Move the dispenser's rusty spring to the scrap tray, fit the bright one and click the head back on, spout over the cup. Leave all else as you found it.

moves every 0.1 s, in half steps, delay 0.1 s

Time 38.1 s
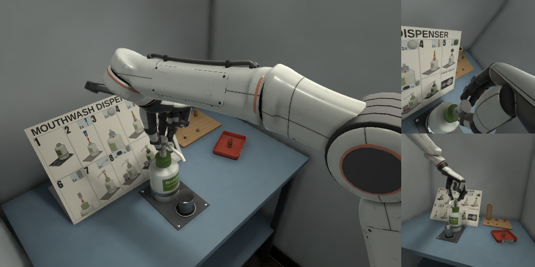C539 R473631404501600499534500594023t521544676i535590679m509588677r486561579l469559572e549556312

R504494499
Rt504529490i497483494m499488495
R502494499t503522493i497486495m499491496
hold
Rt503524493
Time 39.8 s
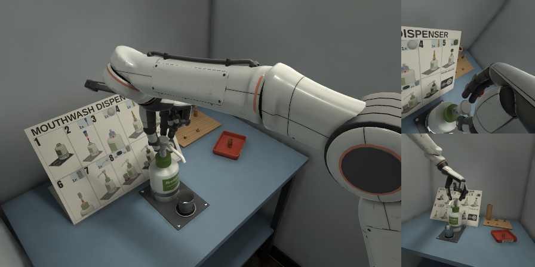C539 R473630404502600498534501594042t521535677i534598678m509598678r486558587l469556578e549556312

R502466501r500500503
R502448501r500500503
R502434499t500497500i500503500m500503500r500500503
R502416499t500492500i500508500m500509500r500500503l500500501
R502408501t500492500i500508500
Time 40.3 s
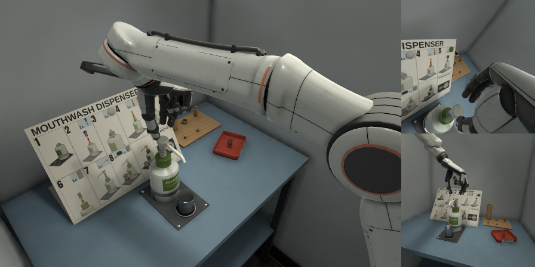C539 R473617404502600498534501594046t521533677i533600678m509600678r486557592l470555584e550556311

R502422501
R502446501m500502500
R502474499
R502490499
hold
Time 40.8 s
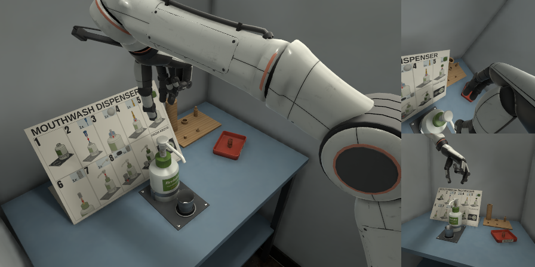C539 R473602404502600498534501594060t521526677i533607678m509607678r486557594l470555585e548557313

hold
hold
hold
hold
hold
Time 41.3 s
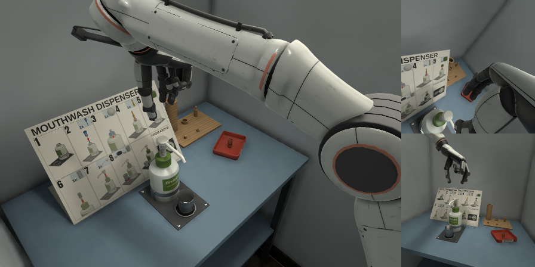C539 R473602404502600498534501594060t521526677i533607678m509607678r486557594l470555585e548557313

hold
hold
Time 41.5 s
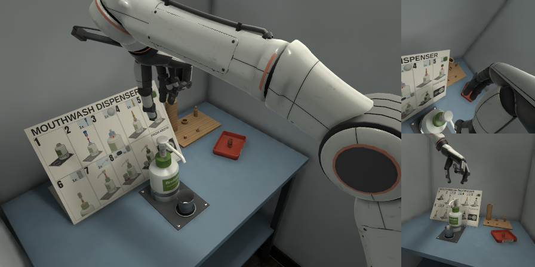C539 R473602404502600498534501594060t521526677i533607678m509607678r486557594l470555585e548557313

hold
hold
hold
hold
hold
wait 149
done
